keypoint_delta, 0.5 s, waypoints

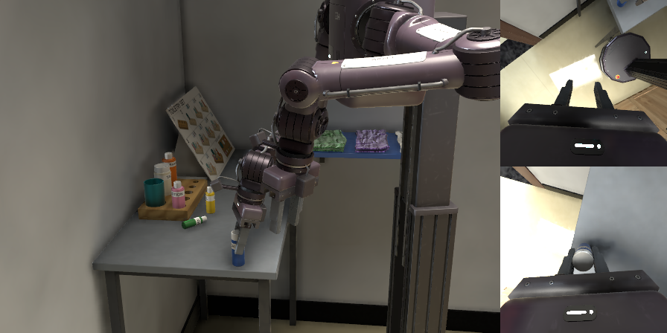R -45 638 1273, -25 97 -5, -20 0 98, 31. L 55 456 1005, -12 98 12, 71 0 70, 41. Base. Camera 688, -1 32 95, 100 2 0

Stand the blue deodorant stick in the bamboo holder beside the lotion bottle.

R499490502499500506502500493 B500500500
